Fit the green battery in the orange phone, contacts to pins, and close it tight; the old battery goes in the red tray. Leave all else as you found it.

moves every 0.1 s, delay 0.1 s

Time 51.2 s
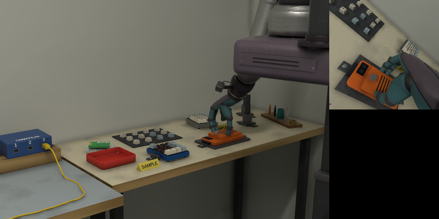C514 R544613637504600495439506579045t514515624i524575625m506575625r490543556l478542551e586475619

Rt500501500i500499500m500499500
R502501497t500498500i500502500m500502500
R501499497t500496500i500504500m500504500
R501492497t500490500i500510500m500510500r500499502l500499501
R501485497500503500500t501506501i500501500m500501500r500497510l501497508
R499483498500517500500t501505500i500498500m500498500
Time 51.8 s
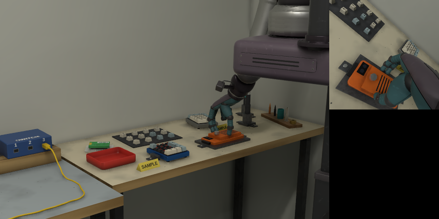C514 R545612636504600495439506579058t514509624i524582625m506583625r490543557l478541552e586475619

R498486497501533500500t501515499i499491500m500491499r500499505l501499504
R497492497501549500500t500504500i500496500m500496500r500500502l500500502e446492498
R498496497502559500500t500505500i500492500m500492500
R500498496502565499500t500505500i500497500m500497500r499500500l500501500
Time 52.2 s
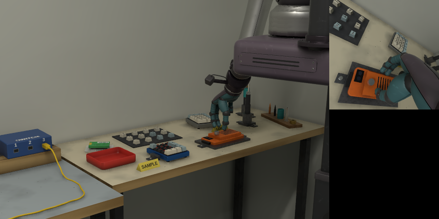C514 R543608636501600495471505595040t515521624i524575625m506576625r490540565l479539559e577470618

R500499495502567499500t500502500i500496500m500497500r500500501l500500501e446504494
R499499494502567499500t500503500i500495500m500496500e457508495
R498500493501567499500t500502500r500500501l500500501e470511497
R497500493501567498500t499500500i500499500m500500501e482515501
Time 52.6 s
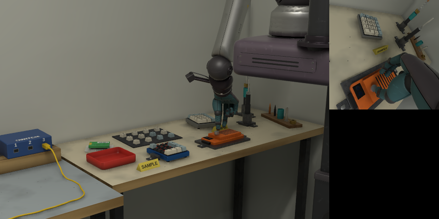C514 R543608636498600497541503591030t515524624i524569625m506570625r490540566l478539560e560471617

R496500493500568498500t500508498i500497499m500497499r500500498l501500498
R495500493500568498500t500499500i500499500m500499500r500499500l501500500
R495500493500568499500t501506499i500496500m500496499r500500499l500500499
R495500494500568499500t501511497i499494498m500494498r500500497l500500498
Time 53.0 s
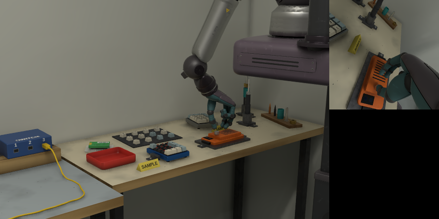C514 R542608634498600500592502539024t515528623i524566625m506568625r490540566l479539559e556476617

R495500495499567499500t500498501i500501500m500501500r500500501l500500501
R496500495499566499500m500502501l500500501
R497501496499563499500t499492502r500500502
R497502496499552500500
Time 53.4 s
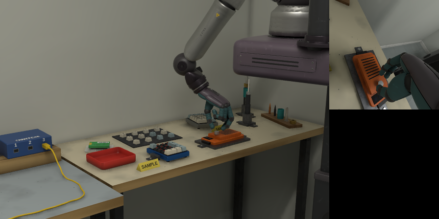C514 R541608633500600501595501467024t515528624i524566625m506567625r490540566l479539560e560484620

R498504497499538500500
R498507498499522500500
R499510499500511500500
R500509499
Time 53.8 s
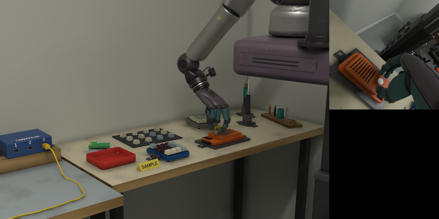C514 R540610632500600500573500432026t515526624i524567625m506567625r490540566l478539560e565490621

hold
hold
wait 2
Rt500505500i500496500m500495500
R500500500
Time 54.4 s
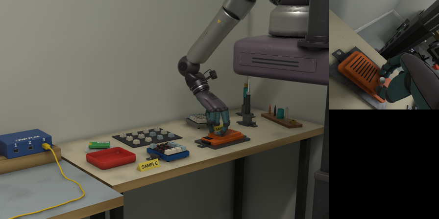C514 R540611632500600500572500430025t515527624i524567625m506567625r490540566l478539560e565492622

Ri500496500m500495500
Rt500504500i500496500m500495500
Rt500504500i500496500m500495500
R501500499500498500500i500496500m500495500
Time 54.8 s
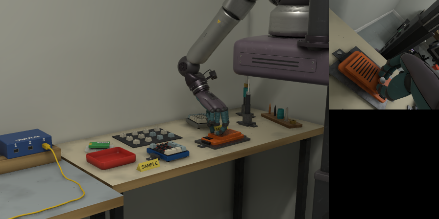C514 R540612632500600500572500430015t515532624i524562625m506561625r490540566l478539560e565492622

R500500499500488500500t500504500i500496500m500501500
R500500499500477500500t500503499i500499500m500498499
R500499499500468500500t501511496i499496498m500494497r500501498l501500498
R500499498500463500500t501512495i499495497m500491496r500500497
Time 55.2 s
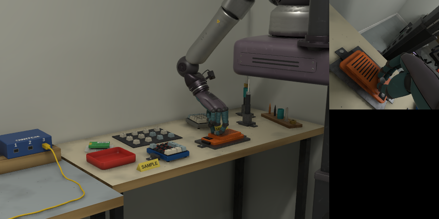C514 R540612632500600500581500441010t515535624i524559626m506560626r490540566l478539560e562491621

R500499499500458500500t501511496i499495498r500500497l501500497
R500499499500453500500t501512497i499495499r500500497
R501499499500443500500i499495499m499492497r500500497l501500497
R501499499500435500500t501512496r500500497
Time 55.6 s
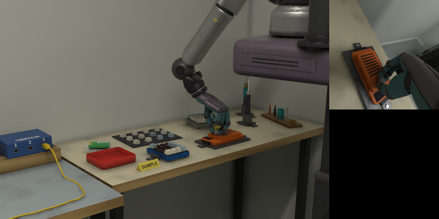C514 R540612632500600500597500477008t515536624i524558625m507559625r490540563l479539557e558487620

R501499498500428500500t501514495i499494498m499491497r500500497l500500498
R501499499500426500500t502516494m500491496r500500497l500500498
R501499499500426500500t502519493i499494498m500491496l500500498e486478490
R501499499500427500500r500501498l500501498e488482491
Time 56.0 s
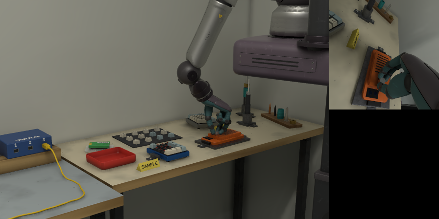C514 R540612632500600500587500549007t515535624i524557625m506558625r491540559l479539554e551479617

R501499499500430500500e492486493
R502499499500432500500
R502499499500434500500r499501499l500501499
R502499499500434501500
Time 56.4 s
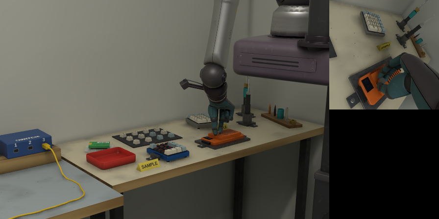C514 R540612632501600500517500598007t516535624i524556625m506558625r491541557l479540552e550474615

R502499499500435501500e556499513
R502499500500437502500r500502499l500501500
R501499500500440502500
R502499500500446501500
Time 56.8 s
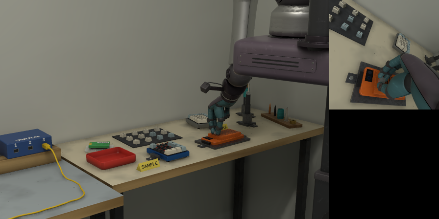C514 R540612631501600499457501590007t516536624i524557625m507558625r490542556l478541551e562473618

R502499500500453501500
R501500500500458501500
R501500501501461501500e545507500
R502499502501461501500e514503500
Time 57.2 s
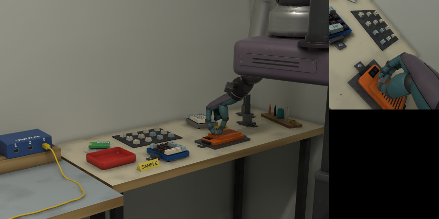C514 R540612631500600499415501553007t516536624i524557625m507558625r490543556l478542551e580473619

R501499502501459500500e475499501
R501499501500457500500e452498501
R500499501500453500500
R500499501499444500500
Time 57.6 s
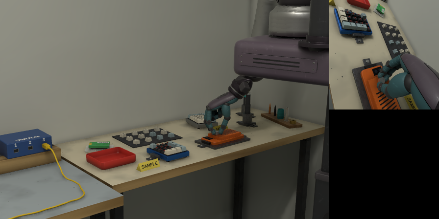C514 R540612632500600501401500512007t517536624i524557625m507558625r490543556l478542551e579474619

R500499501499435500500
R500499501499428499500
R500499500500425499500t499518493i498492497e444523494
R500499500500424499500e437525488
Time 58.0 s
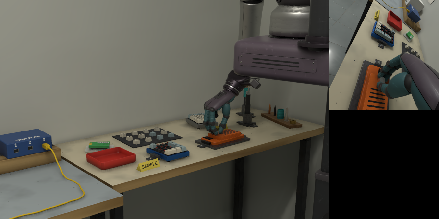C514 R540612632499600501414499450006t517536624i524558625m507558625r490543556l478542551e561478619

R500499500500423499500e423529478
R500499500500423499500e410531465
R499499500500425499500e405533452
R498498500499432499500e418530450
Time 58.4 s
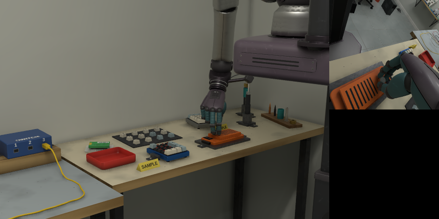C514 R540612632499600501479501402006t516537624i524558625m506559625r490543556l478542551e539486613

R498498500499440499500e431526449
R498498500499449499500e446522454
R499499500500455500500t500513495i498495498m499491496e454519455
R499499500500460500500t500511496m499492496e460517455
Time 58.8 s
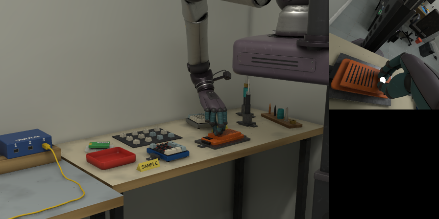C514 R540612632500600500546500411006t515537624i524557625m506559626r490543556l478542551e516494598

R499498500500465500500t500507498i499497499m500495498
R499497500500476500500t500502500i500499500m501499500
Rt500499500i501501500m501502500
Rt500497500i500503500m500503500
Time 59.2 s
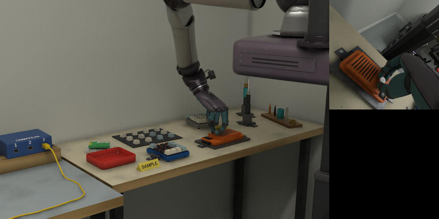C514 R540611632500600500577500436008t515536624i524559625m506560626r490543556l478542551e506498586

R501499500t500494500i500506500m500506500r500499501l500500501
Rt500492500i500509500m500507499r500498504l501498503
Rr500499503l500499503
Ri500503500m500502499r500499506l501498505
